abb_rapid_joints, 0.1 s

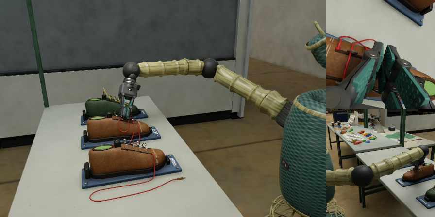R joints 119 48 67 79 -38 -68 -87, 874 -247 951, 14 64 -75, 91 20 35, 5. Torso joints 367. Camera 767 969 1426, -6 -94 -35, -100 7 -1
MoveAbsJ [119.4,48.2,67.2,79.2,-38.3,-67.6,-87.4], vmax, fine, tool0;
g_MoveTo 5.3;
Set_torso [367.0];

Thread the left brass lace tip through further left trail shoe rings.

MoveAbsJ [122.2,46.6,64.7,79.9,-42.6,-66.7,-84.3], vmax, fine, tool0;
g_MoveTo 0.0;
